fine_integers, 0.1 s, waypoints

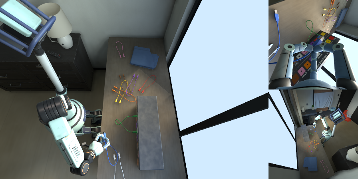R 234 -278 221, 48 57 -67, 64 30 71, 2, tips 0 -8 133, 8 4 128, -6 7 134. Base. Camera 369 -411 1208, 13 43 -89, 98 -20 5
23379,-27793,22117,13119,23921,11912,177,0,-841,13289,767,399,12820,-640,715,13382,0,0,0

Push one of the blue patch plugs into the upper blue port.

23376,-27794,22111,13090,23934,11924,0,0,-179,12789,641,376,12745,318,-159,12530,21,-32,0
